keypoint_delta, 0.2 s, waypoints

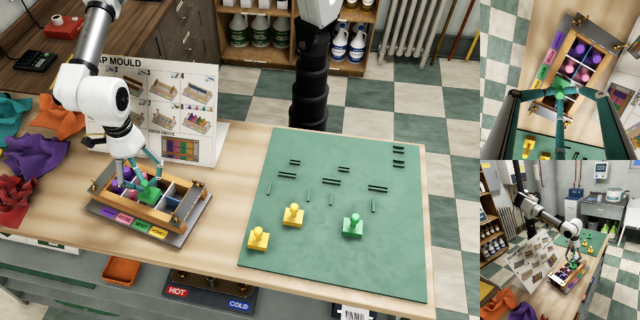R -292 787 596, 1 100 2, 45 -2 89, 16, tips 0 -14 198, 12 7 198, -12 7 198. Base. Camera 914, -5 76 64, 100 6 0

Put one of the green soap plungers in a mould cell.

R500504499503501502499501494t500519493i474485488m526484488 B500500500
